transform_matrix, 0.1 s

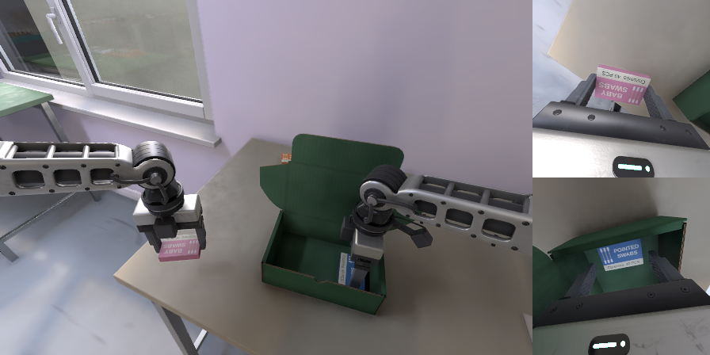R 471 -88 53, 0 -1 -100, -100 5 0, 91. L 396 279 87, 1 0 -100, 34 -94 0, 81. Base. Camera 124 21 527, 76 20 -62, 25 -97 0
right matrix: -0.050 -0.999 0.001 0.471 -0.999 0.050 -0.006 -0.088 0.006 -0.002 -1.000 0.053; gripper: 0.091
left matrix: 0.940 0.341 0.009 0.396 0.341 -0.940 0.004 0.279 0.010 -0.001 -1.000 0.087; gripper: 0.081
base: 0.000 0.000 0.000

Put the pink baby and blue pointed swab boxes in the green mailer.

right matrix: -0.049 -0.999 0.000 0.471 -0.999 0.049 -0.007 -0.088 0.007 0.000 -1.000 0.092
left matrix: 0.853 0.522 0.008 0.409 0.522 -0.853 0.006 0.229 0.010 -0.001 -1.000 0.105; gripper: 0.080
